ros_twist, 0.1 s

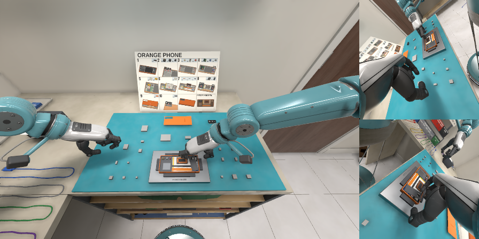R 385 -61 37, 6 -2 -100, -1 100 -2, 35, tips 15 13 110, 15 81 112, 6 43 74. L 382 246 95, 0 0 -100, -43 90 0, 14, tips 17 -27 106, 18 -67 108, 6 -43 74. Base. Head 0 46. Camera 168 0 466, 70 0 -72, 0 -100 0

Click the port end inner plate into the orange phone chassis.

right_twist: {linear: {x: -0.004, y: -0.005, z: -0.007}, angular: {x: 0.00, y: 0.00, z: 0.00}}
right_gripper: {position: 0.035}
right_thumb: {thumb_x: 0.000, thumb_y: 0.000, thumb_z: 0.000}
right_index: {index_x: 0.000, index_y: 0.000, index_z: 0.000}
right_middle: {middle_x: 0.000, middle_y: 0.000, middle_z: 0.000}
left_twist: {linear: {x: 0.000, y: 0.000, z: 0.000}, angular: {x: 0.00, y: 0.00, z: 0.00}}
left_gripper: {position: 0.014}
left_thumb: {thumb_x: 0.000, thumb_y: 0.000, thumb_z: 0.000}
left_index: {index_x: 0.000, index_y: 0.000, index_z: 0.000}
left_middle: {middle_x: 0.000, middle_y: 0.000, middle_z: 0.000}
cmd_vel: {linear: {x: 0.000, y: 0.000}, angular: {z: 0.00}}
head: {pan: 0.00, tilt: 0.00}
